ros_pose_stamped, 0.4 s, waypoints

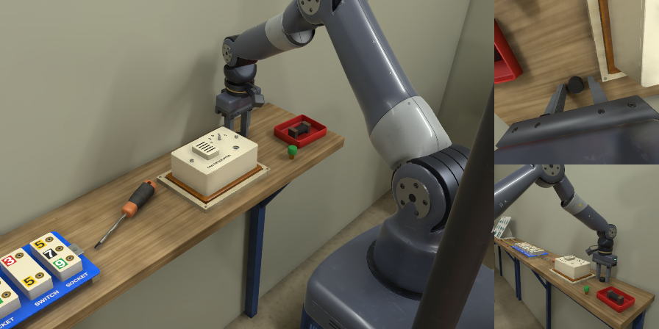R 625 -65 17, 1 0 -100, -12 99 0, 44. Base. Camera -242 671 720, 61 -55 -57, -64 -76 4
pose: {position: {x: 0.6250, y: -0.0652, z: 0.0166}, orientation: {x: -0.063, y: 0.998, z: 0.002, w: 0.005}}
gripper: {position: 0.0439}
base: {forward: 0.0000, left: 0.0000, turn_left: 0.000}

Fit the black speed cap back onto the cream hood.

pose: {position: {x: 0.6251, y: -0.0656, z: 0.0160}, orientation: {x: -0.062, y: 0.998, z: 0.002, w: 0.005}}
gripper: {position: 0.0000}
base: {forward: 0.0000, left: 0.0001, turn_left: 0.000}
